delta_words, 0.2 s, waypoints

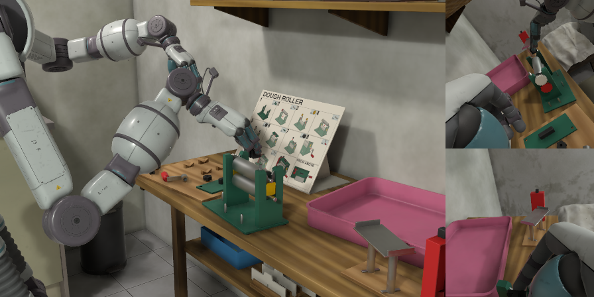R 75 409 1403, 52 79 32, 51 2 -86, 4, tips 21 39 153, 25 72 155, 9 56 79. L -136 335 1853, 10 99 -9, -66 13 74, 43, tips 21 -26 153, 30 -90 154, 6 -90 154. Camera 1433, 0 28 96, 100 1 0

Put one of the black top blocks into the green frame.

R right 29 up 3 near 21 cw 4 close 4t501511497i501490497m500499501 L right 0 close 1t500500500i500500500m500501500
